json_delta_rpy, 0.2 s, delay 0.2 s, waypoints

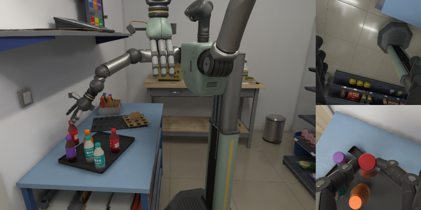R 787 11 205, 62 16 -76, 25 -97 0, 20, tips 0 -21 145, 23 88 141, 0 17 146, -23 88 140. L 386 457 541, 0 0 -100, 0 -100 0, 126, tips 0 76 145, 23 -74 147, 0 -74 147, -23 -74 147. Base. Camera 504 1093 636, -16 -93 -32, -98 18 -1

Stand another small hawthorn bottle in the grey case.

{"right": {"position": {"x": -7.1, "y": -39.4, "z": 60.0}, "rotation": {"roll": -0.1, "pitch": 0.1, "yaw": 0.0}, "grip": 0.05, "thumb": {"thumb_x": 0.0, "thumb_y": 15.4, "thumb_z": -5.6}, "index": {"index_x": 0.0, "index_y": -9.2, "index_z": 4.1}, "middle": {"middle_x": 0.0, "middle_y": -24.2, "middle_z": -10.9}, "ring": {"ring_x": 0.0, "ring_y": -7.1, "ring_z": 3.5}}, "left": {"position": {"x": -0.5, "y": 0.6, "z": -0.2}, "rotation": {"roll": 0.0, "pitch": 0.2, "yaw": 0.0}}, "base": {"forward": 0.0, "left": -0.2, "turn_left": 0.0}}
